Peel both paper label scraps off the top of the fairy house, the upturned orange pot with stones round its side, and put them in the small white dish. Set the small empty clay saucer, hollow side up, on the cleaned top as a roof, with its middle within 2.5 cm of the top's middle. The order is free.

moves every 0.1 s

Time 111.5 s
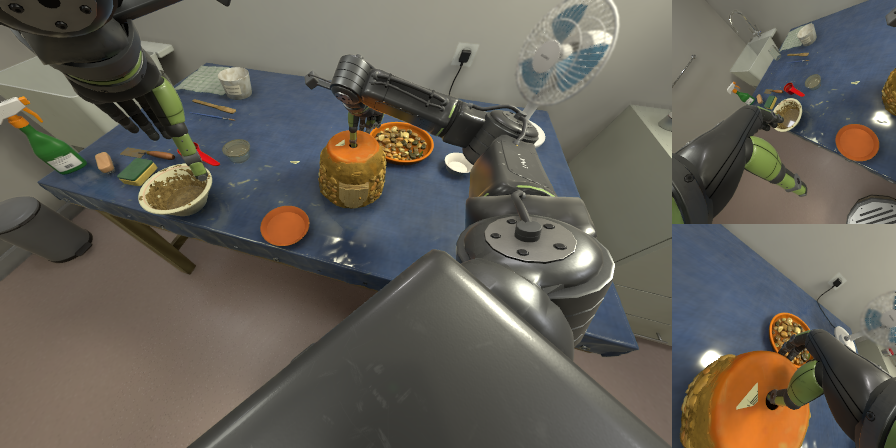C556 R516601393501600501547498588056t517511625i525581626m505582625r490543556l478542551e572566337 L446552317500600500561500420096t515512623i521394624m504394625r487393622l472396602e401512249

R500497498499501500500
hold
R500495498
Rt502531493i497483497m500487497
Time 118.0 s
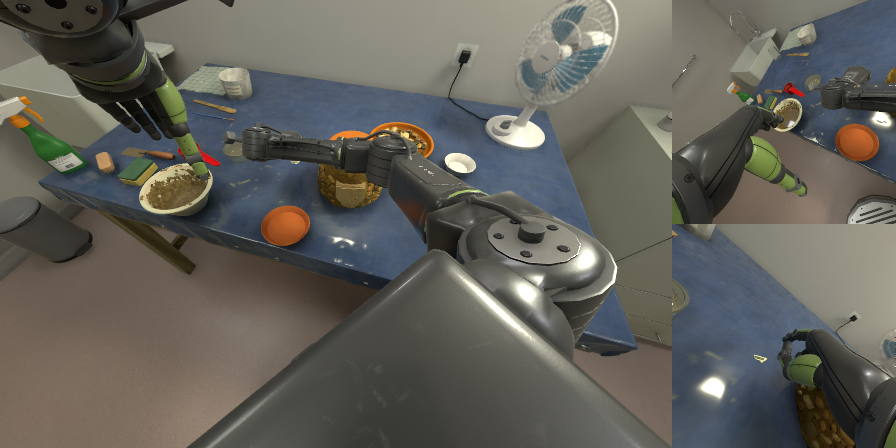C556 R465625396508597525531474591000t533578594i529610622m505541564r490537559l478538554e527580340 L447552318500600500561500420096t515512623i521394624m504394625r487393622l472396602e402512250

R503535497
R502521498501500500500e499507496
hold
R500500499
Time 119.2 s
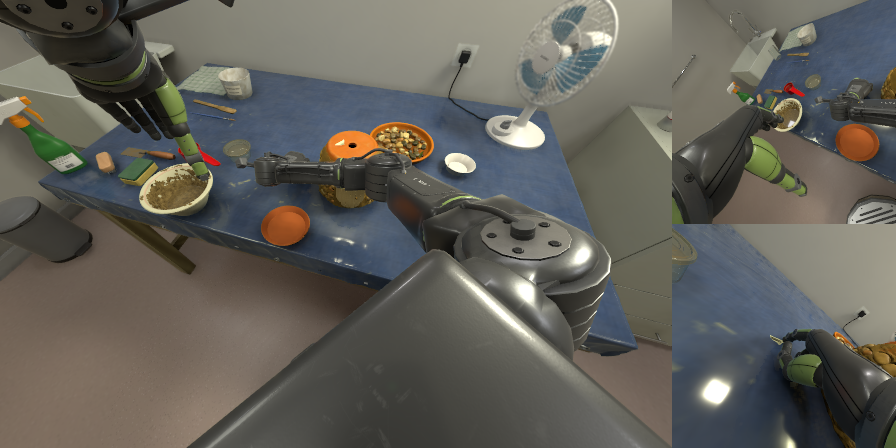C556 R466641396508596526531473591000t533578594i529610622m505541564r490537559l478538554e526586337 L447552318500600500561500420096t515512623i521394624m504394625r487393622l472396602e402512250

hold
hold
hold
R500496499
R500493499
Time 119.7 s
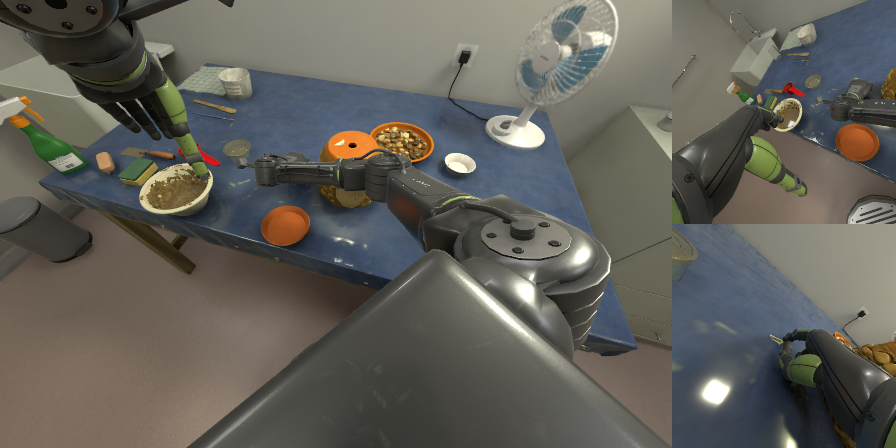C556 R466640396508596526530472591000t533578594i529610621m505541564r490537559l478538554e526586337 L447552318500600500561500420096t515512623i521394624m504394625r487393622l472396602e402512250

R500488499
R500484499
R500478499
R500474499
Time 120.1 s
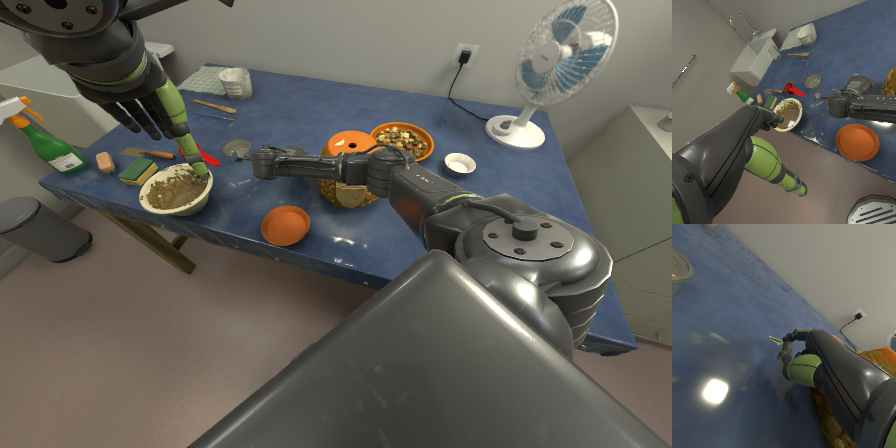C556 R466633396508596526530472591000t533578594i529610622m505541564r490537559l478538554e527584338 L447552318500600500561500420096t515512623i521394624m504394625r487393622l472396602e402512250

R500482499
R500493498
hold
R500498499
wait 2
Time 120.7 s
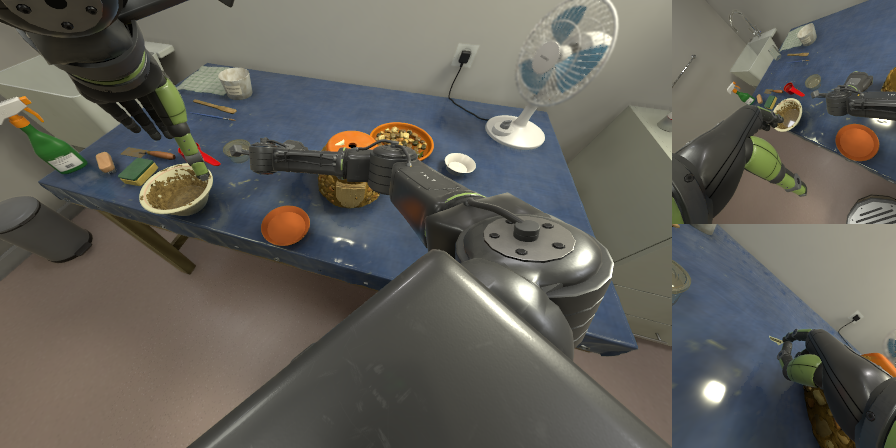C556 R466630396508596526530473591000t533578594i529610622m505541564r490537559l478538554e528583339 L447552318500600500561500420096t515512623i521394624m504394625r487393622l472396602e402512250

hold
R500483499e501491504
R500467499500499500500e503484507
R500454499499497500500e506479509
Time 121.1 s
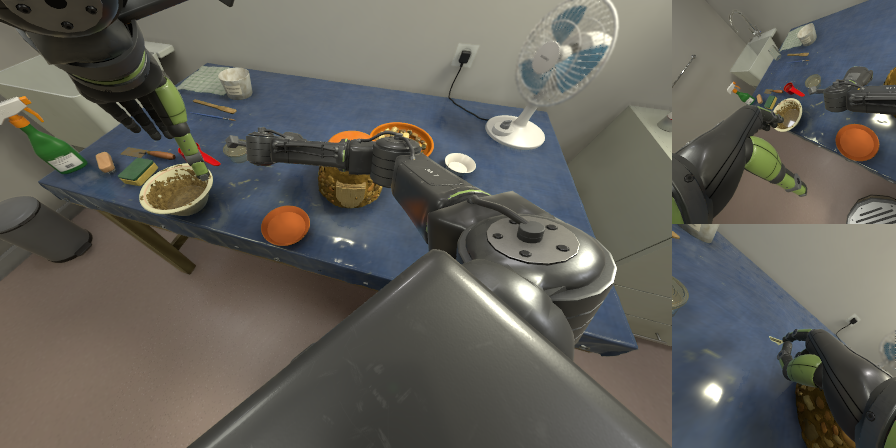C556 R466621396508596526529473592000t533578594i529610622m505541564r490537559l478538554e529579341 L447552318500600500561500420096t515512623i521394624m504394625r487393622l472396602e402512250

R501450498498495500500
R504447498497494500500
R508447497497494500500
R517451495497494500500
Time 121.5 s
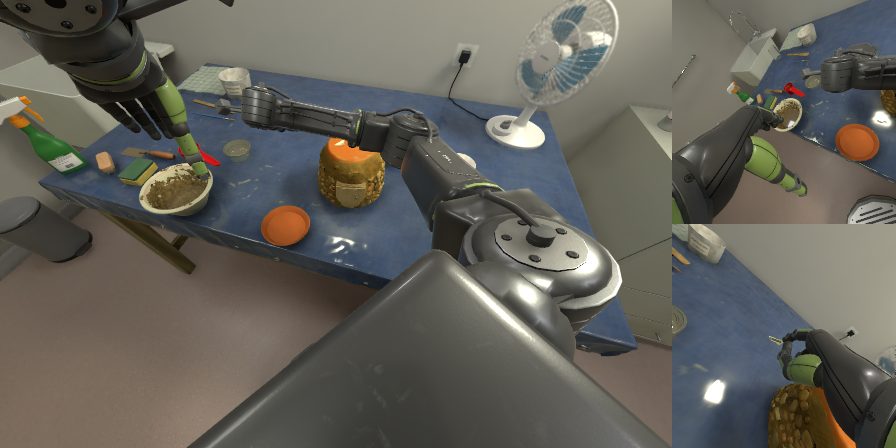C556 R468599395506597523521476595000t533578594i529610622m505541564r490537559l478538554e534570344 L447552318500600500561500420096t515512623i521394624m504394625r487393622l472396602e402512250

R526458492498494500500e531481505
R537467490498494499500
R545476488497494499500
R548485488497494500500
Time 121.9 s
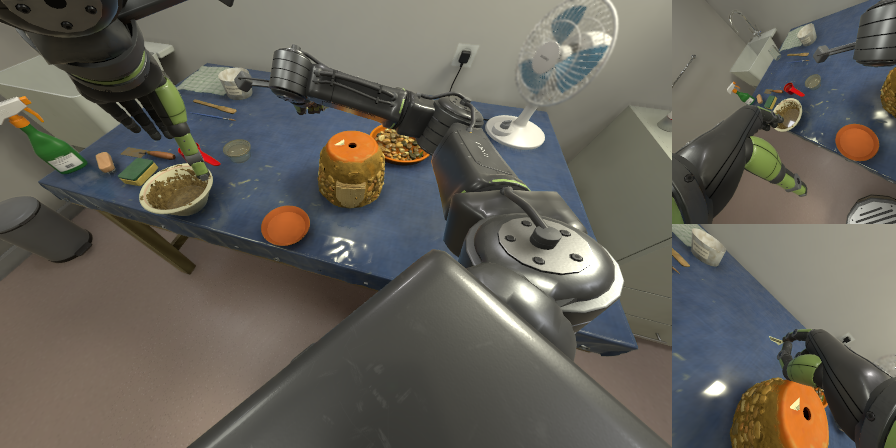C556 R485587391504598520512479597000t533578594i529610622m505541564r490537559l478538554e551564345 L447552318500600500561500420096t515512623i521394624m504394625r487393622l472396602e402512250

R550491488497494500500
R551496490497494500500
R551498492497494500500
R552500494497494500500
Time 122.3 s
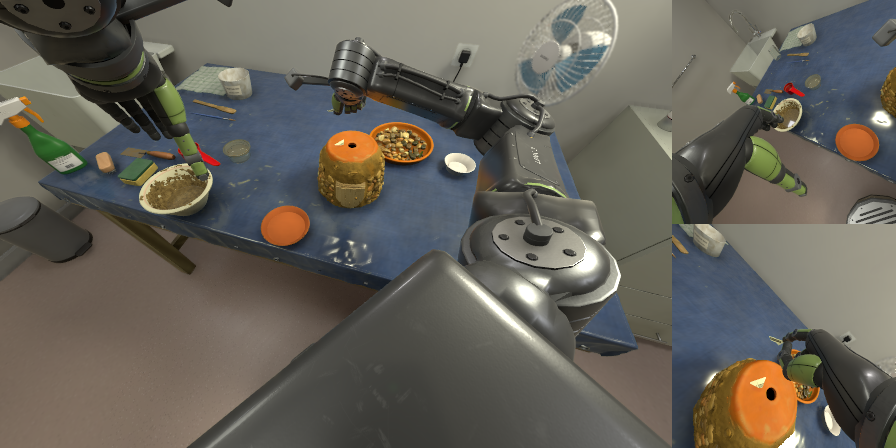C556 R507586387502599517503483599000t533578594i529610622m505541564r490537559l478538554e575561338 L446552318500600500561500420096t515512623i521394624m504394625r487393622l472396602e401512250

R552502496497494499500
R552503498498495499500
R552503499498495500500
R552504500497494500500
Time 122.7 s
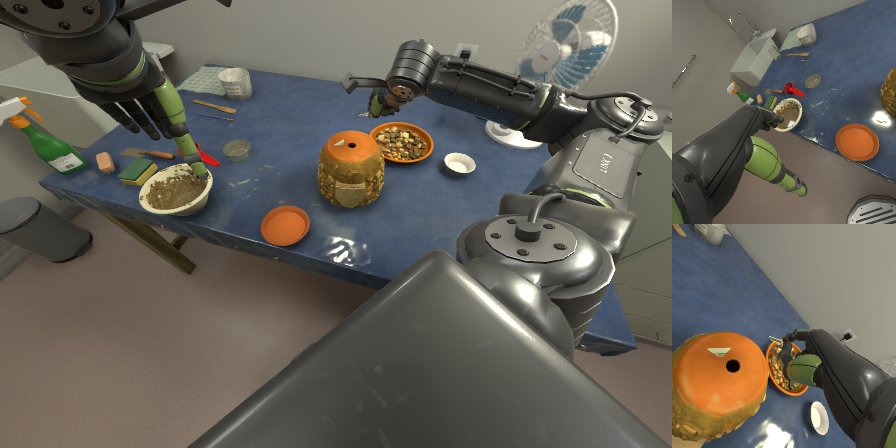C556 R529588387502599514494487599000t533578594i529610622m505540564r490537559l478538554e596552323 L446552318500600500561500420096t515512623i521394624m504394625r487393622l472396602e401512250

R552505501497494500500
R552506502498494500500e528479461
R552506502498494500500e522481463
R552506503498494500500e516483468
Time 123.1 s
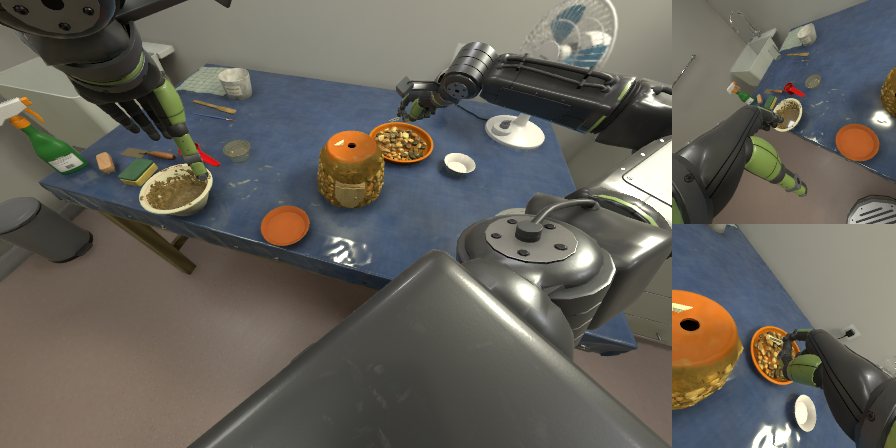C556 R551591388501600510485490598000t533578594i529610622m505541564r490537559l478538554e608543306 L446552318500600500561500420096t515512623i521394624m504394625r487393622l472396602e401512250

R551507503497494500500e512486473
R551507504497494500500
R551508504498494500500
R551509503498494499500
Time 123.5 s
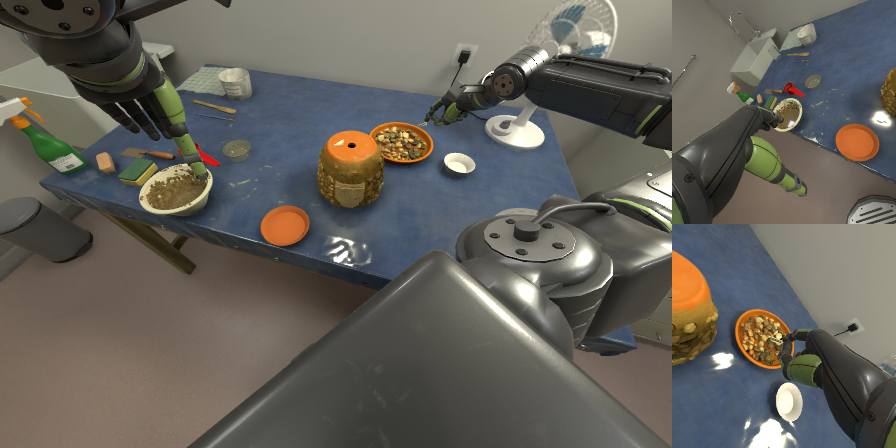C556 R573596390500600506477494597000t533578594i529610622m505541564r490537559l478538554e612538296 L446552318500600500561500420096t515512623i521394624m504394625r487393622l472396602e401512250

R551509503498494499500
R550511503498494499500
R550513503498494499500
R548517503497494500500
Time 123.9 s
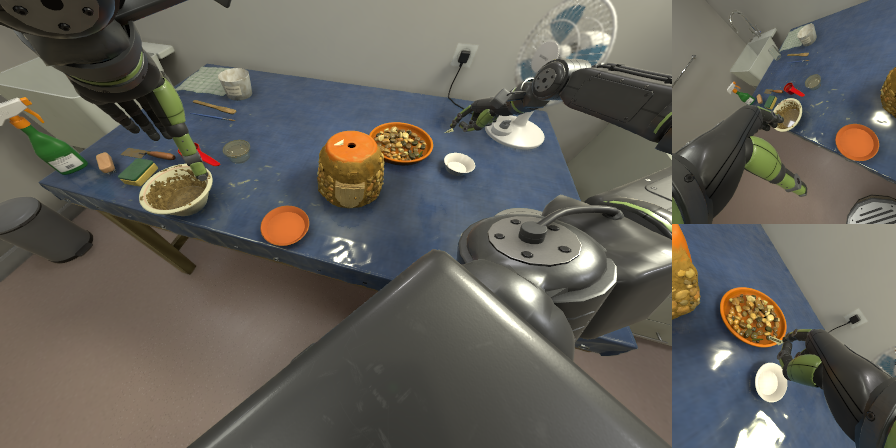C556 R595601392500600502468498595000t533578594i529610622m505541564r490537559l478538554e613539294 L446552318500600500561500420096t515512623i521394624m504394625r487393622l472396602e401512250

R544521503497494500500
R535530502499495499500
R525537501500497499500
R513534500
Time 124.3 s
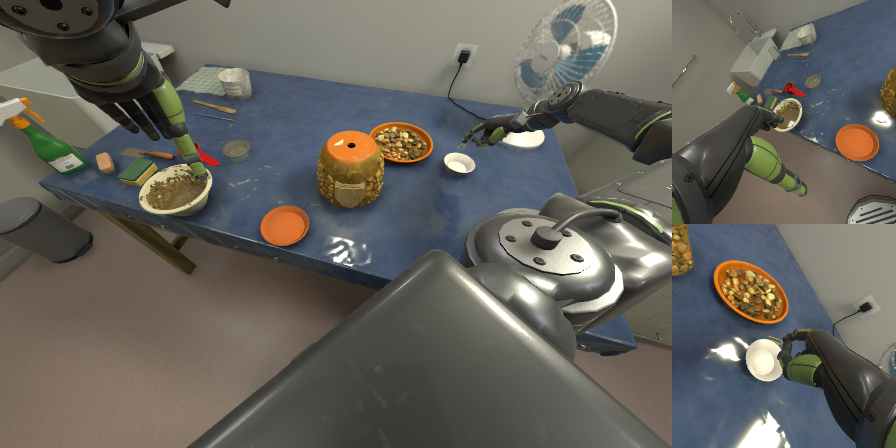C556 R609615393499600500463500593000t533578594i529610622m505541564r490537559l478538554e612546299 L446552318500600500561500420096t515512623i521394624m504394625r487393622l472396602e400512250

R503526499
R499514499500500499500
R499503499
hold
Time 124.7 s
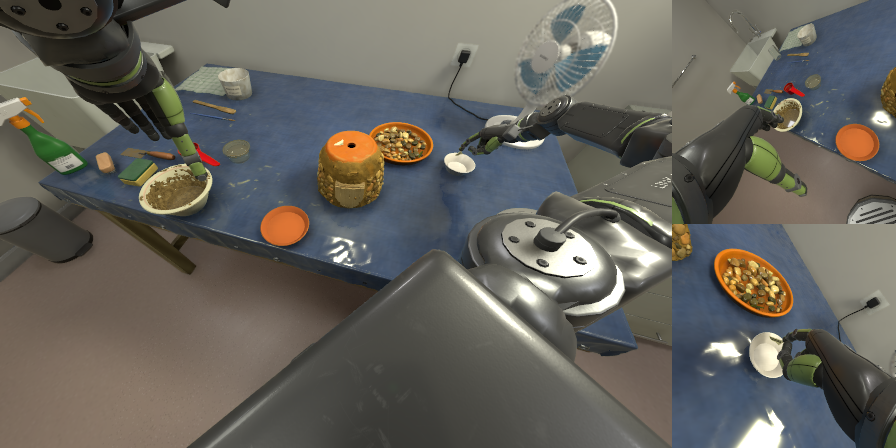C556 R609621393500600500463500593000t533578594i529610622m505541564r490537559l478538554e611548301 L446552318500600500561500420096t515512623i521394624m504394625r487393622l472396602e400512250

hold
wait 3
R498498499
hold
hold
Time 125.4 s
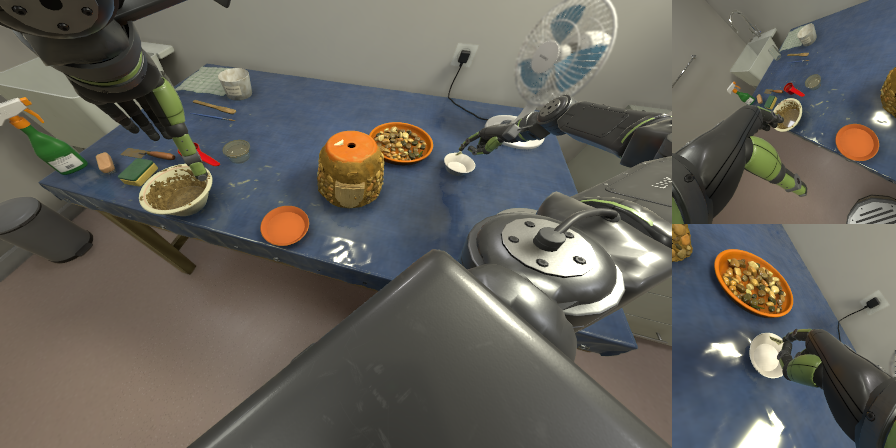C556 R609621393500600500463500593000t533578594i529610622m505541564r490537559l478538554e611548301 L446552318500600500561500420096t515512623i521394624m504394625r487393622l472396602e400512250

hold
R498500497502500493500
R497500495505500486500
R495499493506500483500
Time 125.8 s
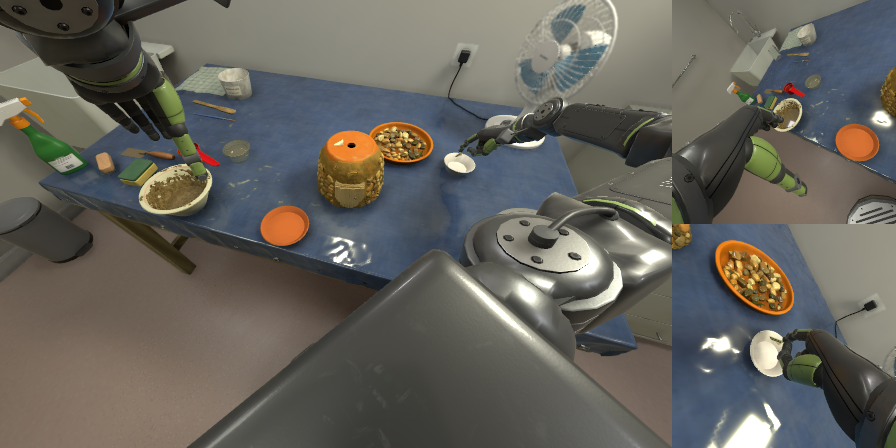C556 R609622392510599503463501593000t533578594i529610622m505541564r490537559l478538554e611545299 L446552318500600500561500420096t515512623i521394624m504394625r487393622l472396602e400512250

R495499493507500483500
R494500494506499485500e498483499
R494501495505499486500e498489500
R494502494505499487500e500497499
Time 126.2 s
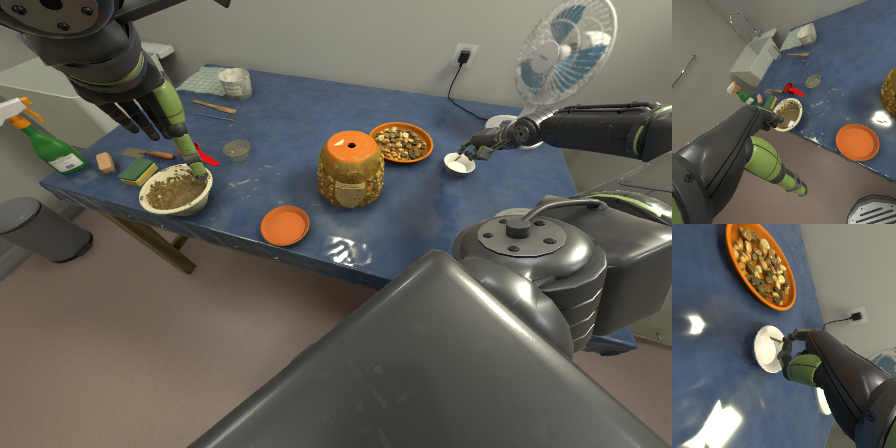C556 R608622391532594511463502593000t533578594i529610622m505541564r490537559l478538554e611537298 L446552318500600500561500420096t515512623i521394624m504394625r487393622l472396602e401512250

R495502493505499486500
R496501493506500485500
R496501494506500484500
R496501494506500483500
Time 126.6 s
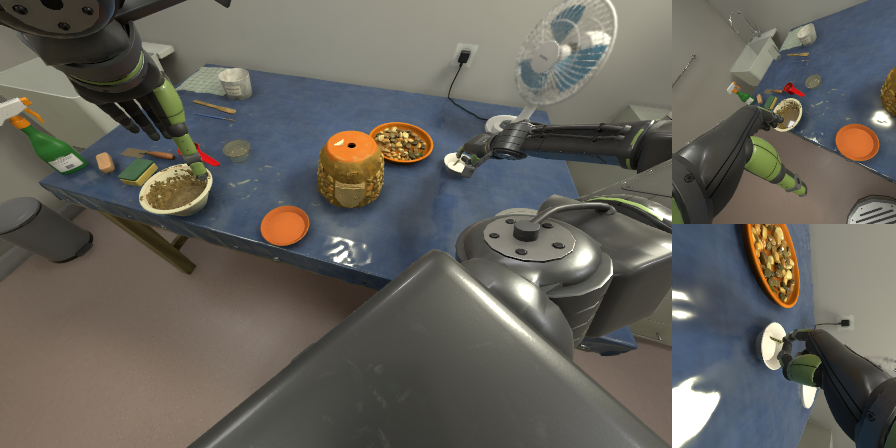C556 R607623388552584519463502593000t533578594i529610622m505541564r490537559l478538554e612540296 L446552318500600500561500420096t515512623i521394624m504394625r487393622l472396602e401512250

R495502494506499483500
R495502495507499483500
R496502496507499483500
R497502497505500486500
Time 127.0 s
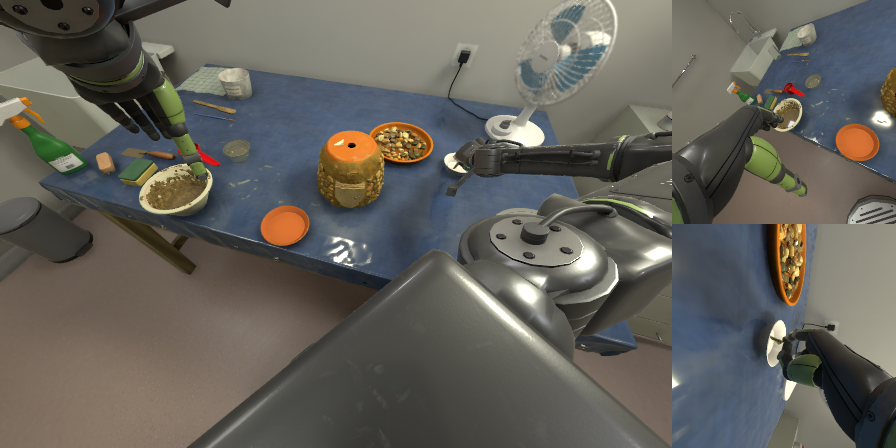C556 R606624387570566526463503593000t533578594i529610622m505541564r490537559l478538554e612544298 L446552318500600500561500420096t515512623i521394624m504394625r487393622l472396602e401512250

R498505498503500492500
R498507498
R498506496
R498503496
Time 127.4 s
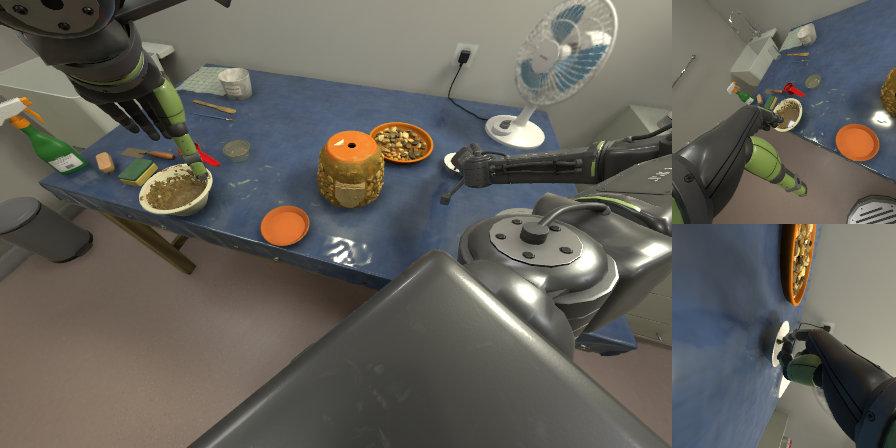C556 R605626386575560528463503593000t533578594i529610622m505541564r490537559l478538554e611545301 L446552318500600500561500420096t515512623i521394624m504394625r487393622l472396602e401512250

hold
R499499498
hold
hold
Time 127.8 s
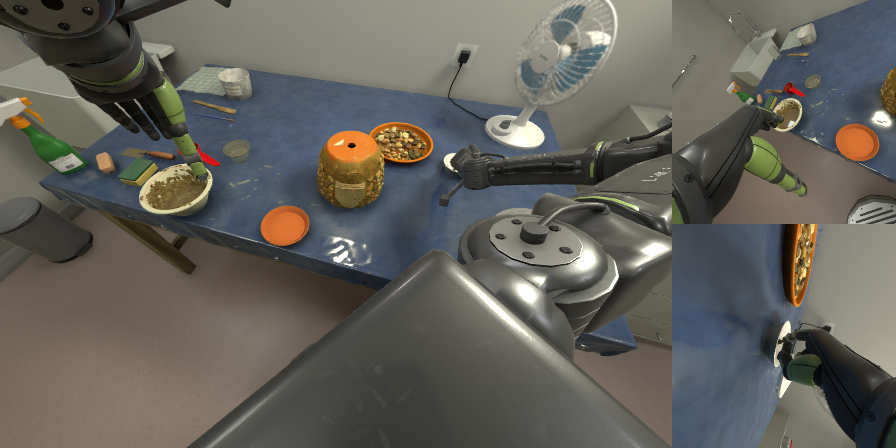C556 R605627385575560528463503593000t533578594i529610622m505541564r490537559l478538554e611545301 L446552318500600500561500420096t515512623i521394624m504394625r487393622l472396602e401512250

R499501498
R498503497
R498503496
R498502497
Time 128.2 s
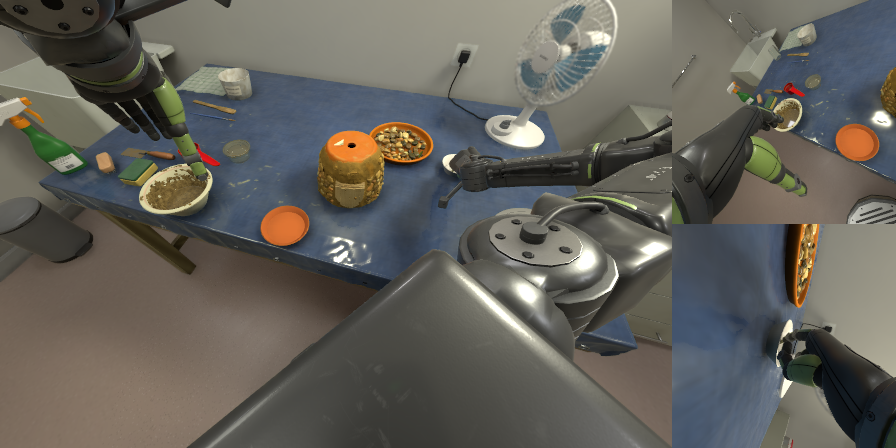C556 R605628385575560528463503593000t533578594i529610622m505541564r490537559l478538554e610546302 L446552318500600500561500420096t515512623i521394624m504394625r487393622l472396602e401512250

R498501498
hold
hold
hold
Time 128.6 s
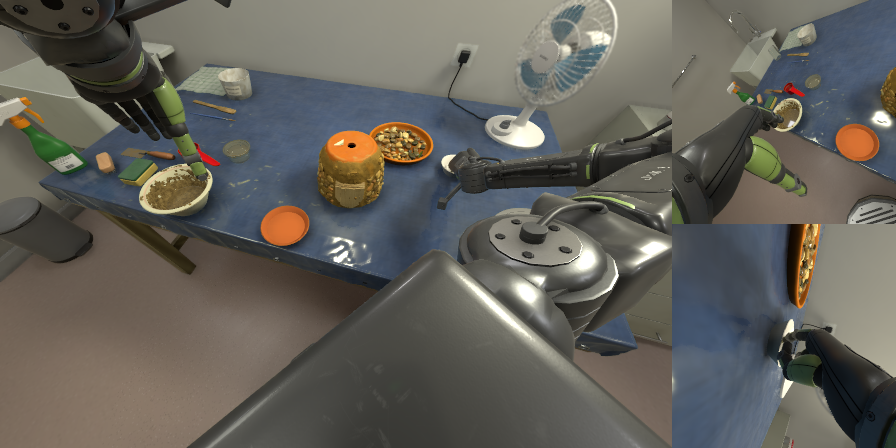C556 R604629384575560528463503593000t533578594i529610622m505541564r490537559l478538554e610546302 L446552318500600500561500420096t515512623i521394624m504394625r487393622l472396602e401512250

R498495497
R496491495
R495490494
R495492494
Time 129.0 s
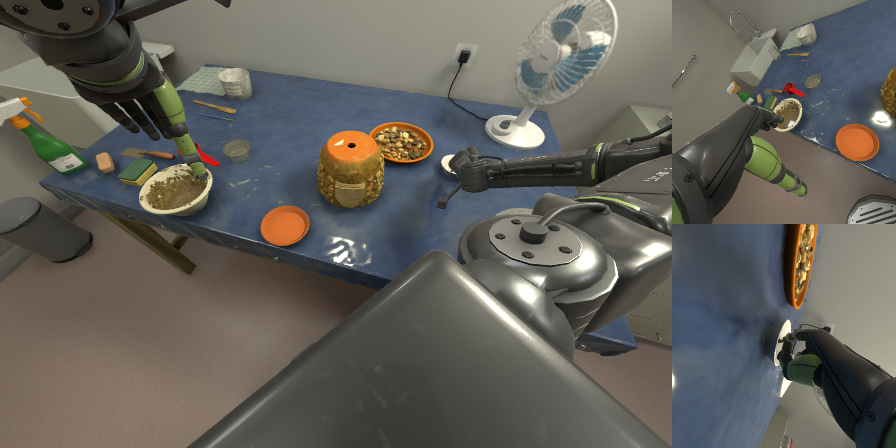C556 R603626383575560528463503593000t533578594i529610622m505541564r490537559l478538554e611545301 L446552318500600500561500420096t515512623i521394624m504394625r487393622l472396602e401512250

R494494494
R495496495
R496497496
R497497496
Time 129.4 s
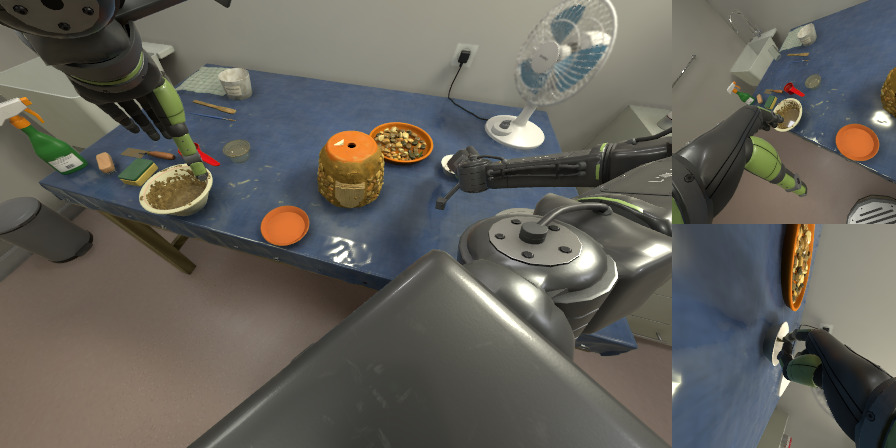C556 R601625381575560528463503593000t533578594i529610622m505541564r490537559l478538554e611544300 L446552318500600500561500420096t515512623i521394624m504394625r487393622l472396602e401512250

R498499497
R499501498
R499502499
R499502499
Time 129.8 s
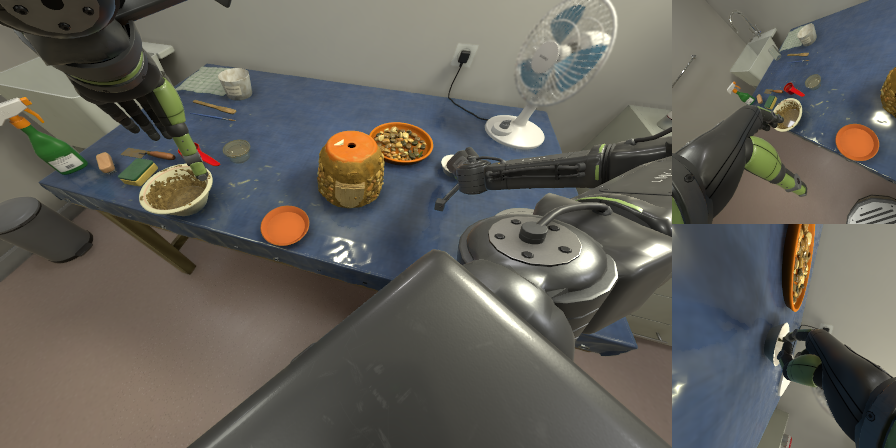C556 R600626381575560528463503593000t533578594i529610622m505541564r490537559l478538554e611545300 L446552318500600500561500420096t515512623i521394624m504394625r487393622l472396602e401512250

hold
hold
hold
R497498501
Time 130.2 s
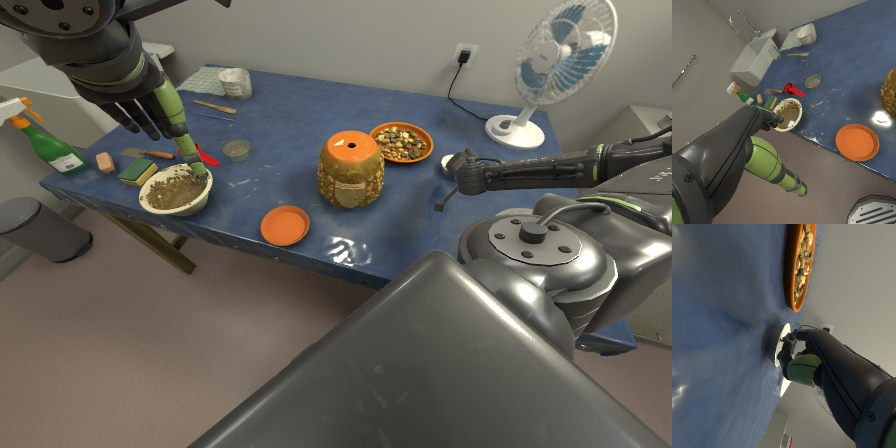C556 R600626381575560528463503593000t533578594i529610622m505541564r490537559l478538554e611545301 L446552318500600500561500420096t515512623i521394624m504394625r487393622l472396602e401512250

R495497504
R494497506
R494497505
R496499503
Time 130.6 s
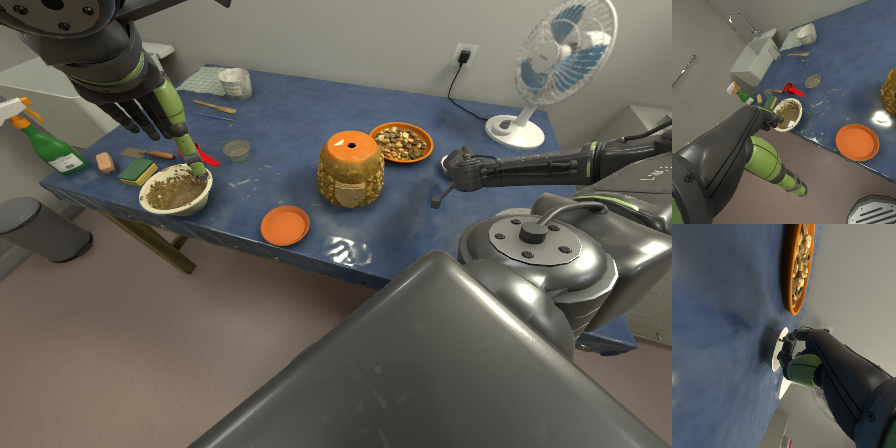C556 R598626383575560528463503593000t533578594i529610622m505541564r490537559l478538554e610546302 L446552318500600500561500420096t515512623i521394624m504394625r487393622l472396602e401512250

R498501501
R499502499
R499502498
hold
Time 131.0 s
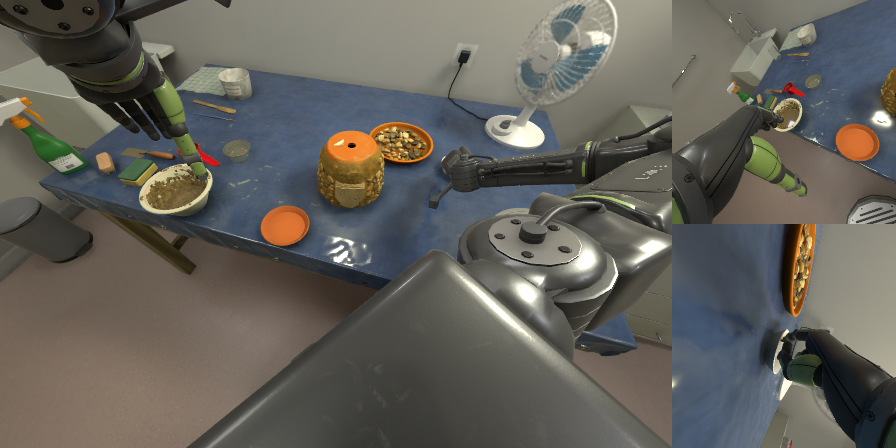C556 R598627383575560528463503593000t533578594i529609622m505541564r490537559l478538554e610546304 L446552318500600500561500420096t515512623i521394624m504394625r487393622l472396602e401512250

R500499499
hold
hold
hold
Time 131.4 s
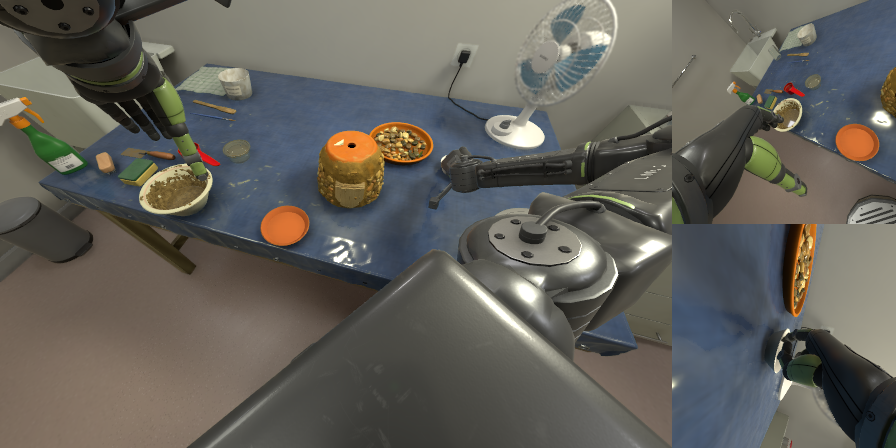C556 R598627383575560528463503593000t533578594i529609622m505541564r490537559l478538554e610546304 L446552318500600500561500420096t515512623i521394624m504394625r487393622l472396602e401512250

hold
hold
hold
hold
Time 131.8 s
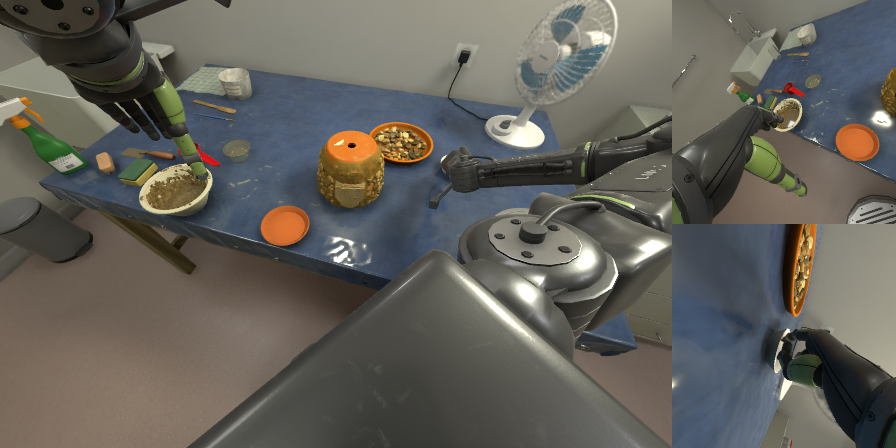C556 R598627383575560528463503593000t533578594i529609622m505541564r490537559l478538554e610546304 L446552318500600500561500420096t515512623i521394624m504394625r487393622l472396602e401512250

hold
R500497499
R502491501
R504485503500500501500
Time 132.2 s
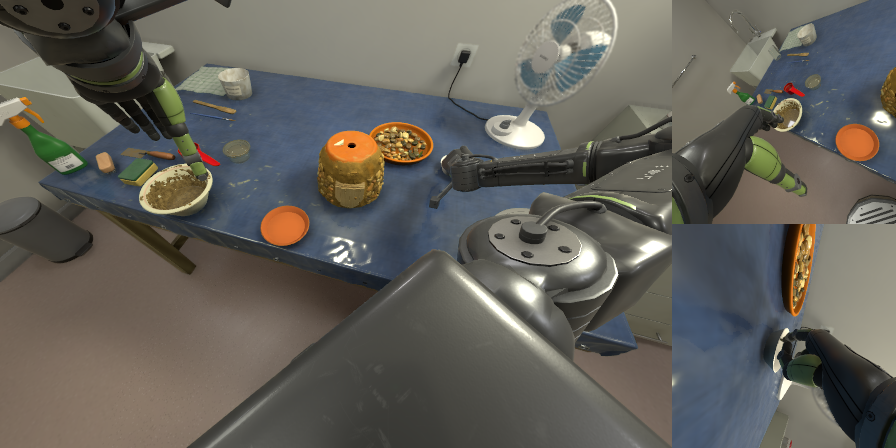C556 R598626384575560528463503593000t533578594i529609622m505541564r490537559l478538554e610546303 L446552318500600500561500420096t515512623i521394624m504394625r487393622l472396602e401512250

R504486505497500507500
R504491507495500513500
R504493510494501516500e504500491
R504493512494501516500e502499495
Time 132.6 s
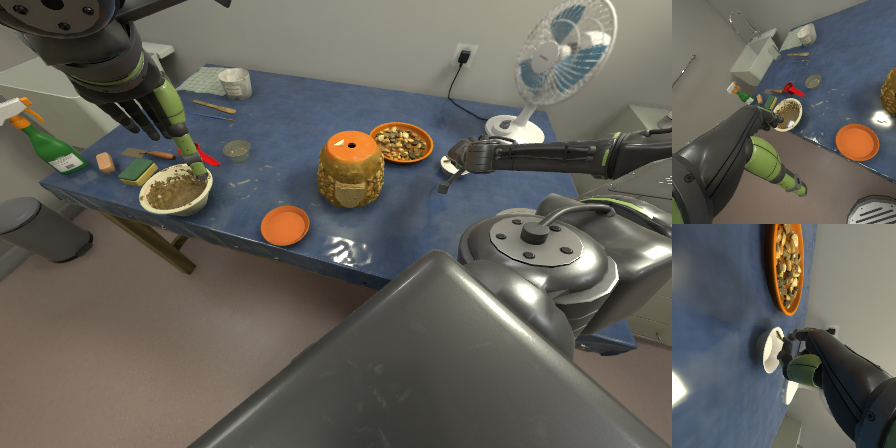C556 R600622387564573523463503593000t533578594i529609622m505541564r490537559l478538554e612544299 L446552318500600500561500420096t515512623i521394624m504394625r487393622l472396602e401512250

R503494513494500517500e500497499
R504496513494500517500
R504498513495501517500
R504501512495501517500
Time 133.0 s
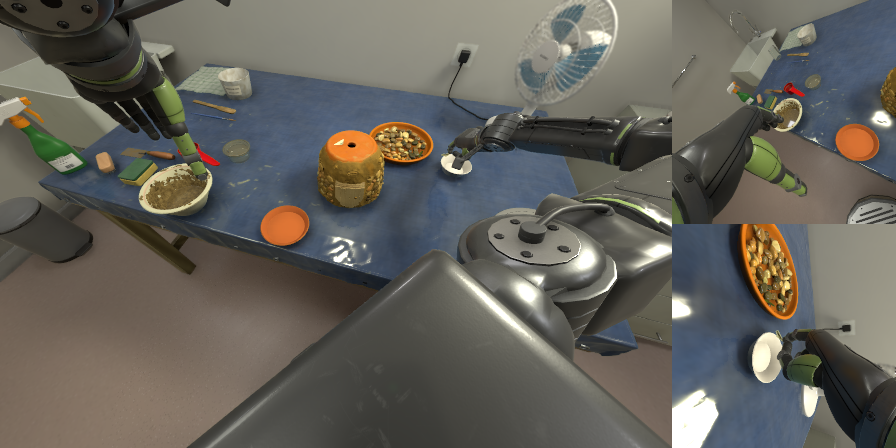C556 R601621393544588516463502593000t533578594i529609622m505541564r490537559l478538554e611542299 L446552318500600500561500420096t515512623i521394624m504394625r487393622l472396602e401512250

R504504511494500517500
R504505511494500516500
R504506511494501516500
R504506510494501517500
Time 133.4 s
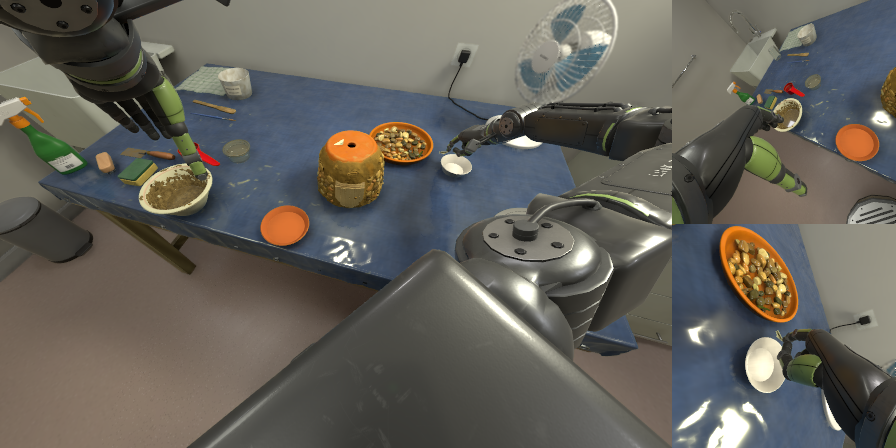C556 R602625398521597507463502593000t533578594i529609622m505541564r490537559l478538554e609544305 L446552318500600500561500420096t515512623i521394624m504394625r487393622l472396602e401512250

R503505508494500517500
R501503506495500516500
R499499502498500510500
hold
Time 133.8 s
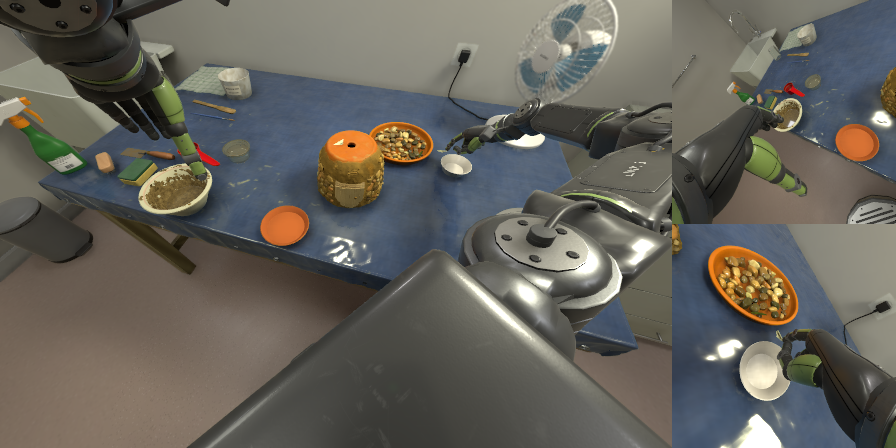C556 R602626401500600500463500593000t533578594i529609622m505541564r490537559l478538554e606549310 L446552318500600500561500420096t515512623i521394624m504394625r487393622l472396602e400512249

R499498498
hold
Rt502497504i492491503
Rt509481516i492484504
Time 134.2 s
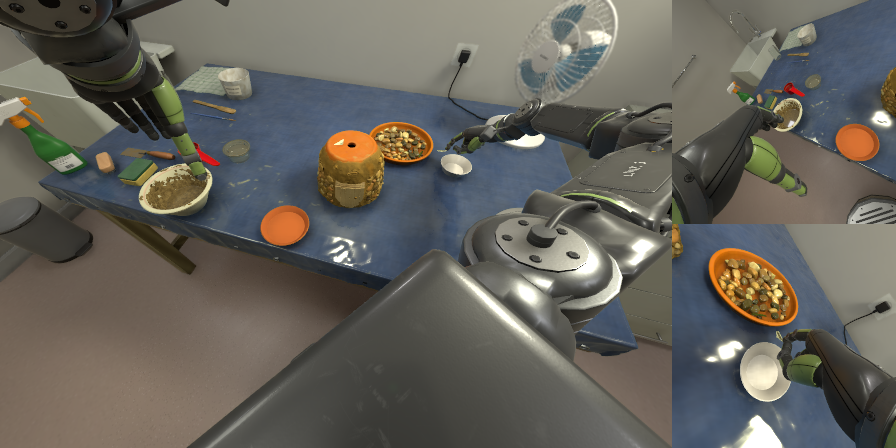C556 R602626401500600501463500593000t534577595i527607623m505541564r490537559l478538554e606549310 L446552318500600500561500420096t515512623i521394624m504394625r487393622l472396602e401512250

Rt510473520i496484503
Rt510473516i501487503
Rt507474511i502490502
Rt504476507i501490502
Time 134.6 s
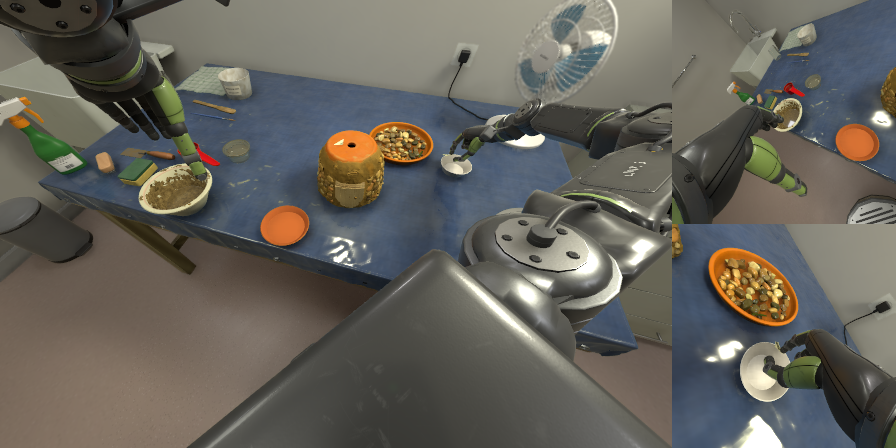C556 R602626401500600500463500593004t545546617i523588627m505541564r490537559l478538554e606549310 L446552318500600500561500420096t515512623i521394624m504394625r487393622l472396602e401512250

Rt502479504i499488501
Rt501482502i499488500
Rt501483501i499487500
Ri499488499
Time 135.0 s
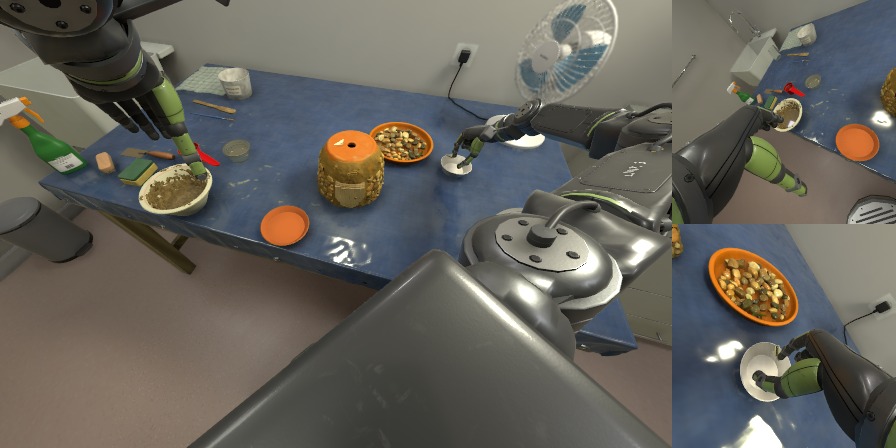C556 R602626401500600500463500593022t548520621i523573628m505541564r490537559l478538554e606549310 L446552318500600500561500420096t515512623i521394624m504394625r487393622l472396602e401512250

Ri499488499
Ri499487498
Ri499488498
Ri499493498
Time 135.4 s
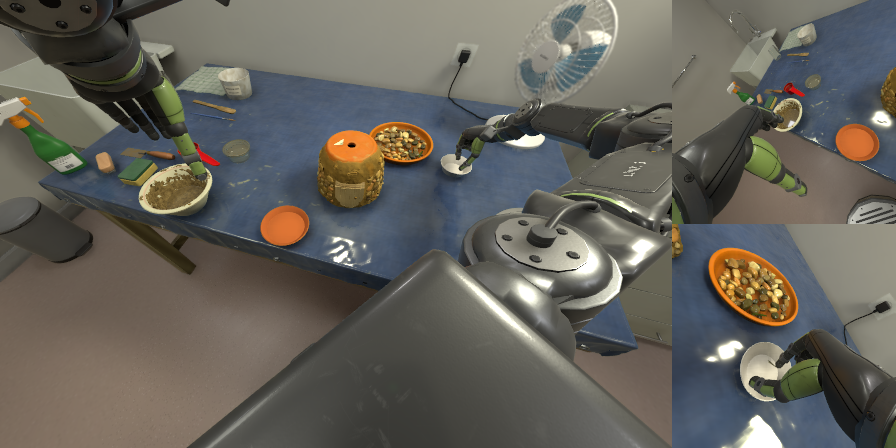C556 R602626401500600500463500593020t548514621i521557626m505541564r490537559l478538554e606549310 L446552318500600500561500420096t515512623i521394624m504394625r487393622l472396602e401512250

Ri500498499
Ri500501500
hold
hold
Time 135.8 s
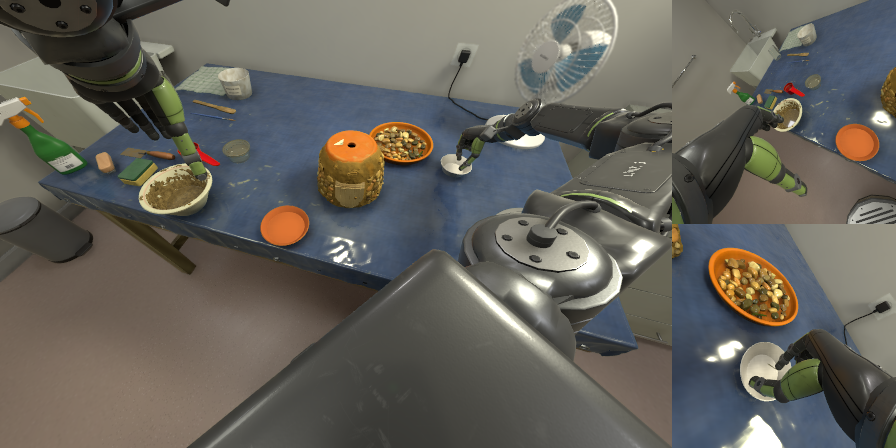C556 R602626401500600500463500593019t548514621i521555625m505541564r490537559l478538554e606549310 L446552318500600500561500420096t515512623i521394624m504394625r487393622l472396602e401512250

Rt497499500i500499500
Rt480495503i500491496
Rt480495503
Rt481497502i500493496
